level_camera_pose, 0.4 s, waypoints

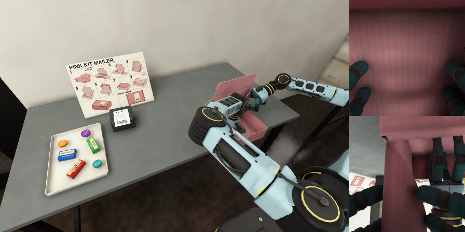R 347 577 660, -83 50 -24, 27 0 -96, 27, tips 19 -27 111, 19 17 109, -19 27 111, -19 -21 109. L 272 685 554, 0 100 0, -92 0 -38, 91, tips 18 54 131, 19 -53 131, -19 -55 131, -19 54 131. Base. Camera 701, 0 70 71, 100 0 0
R587644415417550476527500404027t500500500i500500500m500500500r500500500 L568671388500600500408500462091t500500500i500500500m500500500r500500500 B500500500

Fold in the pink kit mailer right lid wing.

R585644416417550477527500404022t500501499i500496499m500498499r500501499 L568674388500600500408500462076t500497501i500503501r500501500
